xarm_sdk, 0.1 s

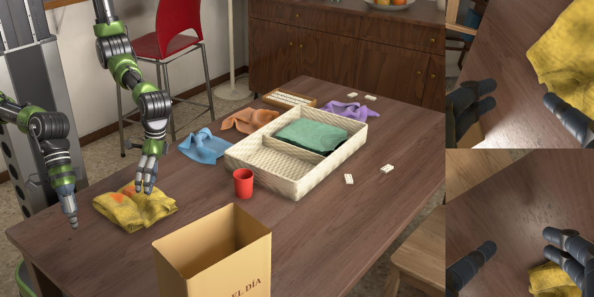R 465 -217 123, 0 0 -100, -92 40 0, 52, tips 0 -35 145, 12 34 147, -12 34 147. L 513 -13 115, 28 -59 -75, -47 60 -65, 52, tips 0 35 145, 12 -34 147, -12 -34 146. Base. Camera 1406 -639 864, -59 63 -51, 74 67 -4
right.set_servo_cartesian([464.7, -217.0, 122.8, -180.0, -0.3, -113.6])
right.set_gripper_position(350)
right.move_thumb(0.0, -35.0, 145.4)
right.move_index(11.5, 33.8, 146.7)
right.move_middle(-11.5, 34.2, 146.9)
left.set_servo_cartesian([513.3, -12.5, 115.1, -139.4, -6.2, -147.5])
left.set_gripper_position(351)
left.move_thumb(0.0, 35.1, 145.4)
left.move_index(11.5, -33.9, 146.6)
left.move_middle(-11.5, -34.2, 146.4)
base.move(0.0, 0.0, 0.0)

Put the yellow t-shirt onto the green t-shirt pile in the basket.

right.set_servo_cartesian([466.0, -209.4, 122.1, -179.9, -0.1, -112.3])
right.set_gripper_position(353)
right.move_thumb(0.0, -34.7, 145.6)
right.move_index(11.5, 33.5, 146.9)
right.move_middle(-11.5, 34.2, 147.1)
left.set_servo_cartesian([515.0, -10.2, 122.2, -137.2, -0.3, -158.6])
left.set_gripper_position(353)
left.move_thumb(0.0, 35.4, 145.5)
left.move_index(11.5, -34.3, 146.7)
left.move_middle(-11.5, -33.9, 147.1)
base.move(-0.1, -0.1, 0.0)
